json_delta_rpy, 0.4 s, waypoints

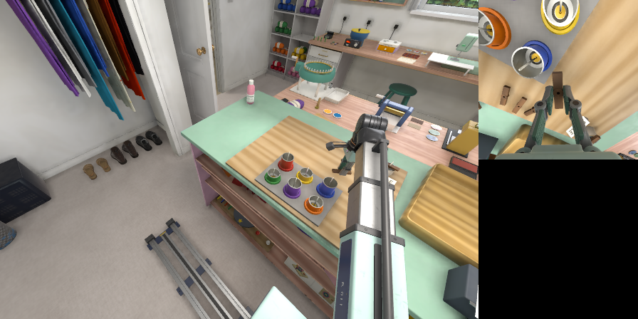R 673 253 117, 0 0 -100, 82 57 0, 18. Base. Camera 13 225 724, 49 47 -74, 69 -73 0

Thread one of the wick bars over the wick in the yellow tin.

{"arm": {"position": {"x": -48.5, "y": 81.1, "z": 22.0}, "rotation": {"roll": 0.2, "pitch": 0.4, "yaw": -22.0}, "grip": 0.10}, "base": {"forward": 0.0, "left": -0.1, "turn_left": 0.0}}
